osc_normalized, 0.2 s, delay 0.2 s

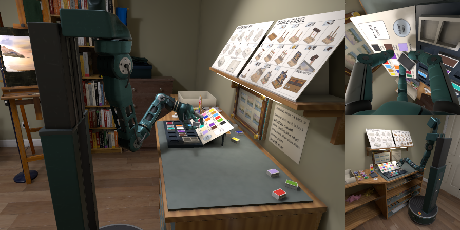R 473 231 934, 67 24 -70, -65 64 -41, 34, tips 0 -30 152, 20 11 153, -20 12 153. Base. Camera 186 -849 1361, 13 94 -32, 99 -13 3

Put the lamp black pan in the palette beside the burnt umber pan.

[-0.019, 0.055, -0.075, -0.364, 0.032, 0.173, 0.74, 0.000, 0.000, 0.000, 0.000, 0.000, 0.000, 0.000, 0.000, 0.000, 0.000, 0.000, 0.000]
